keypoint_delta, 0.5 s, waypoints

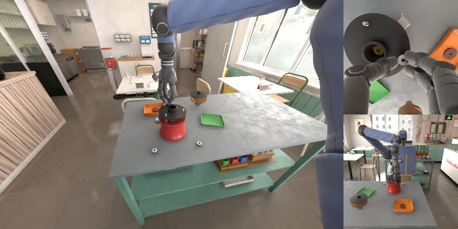R -22 299 576, 0 100 0, -61 0 79, 10, tips 0 -17 176, 15 16 177, -15 16 178. Camera 1336, 0 57 82, 100 0 0

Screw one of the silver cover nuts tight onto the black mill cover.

R501500504516500522484500475t500498501i500502501m500501500
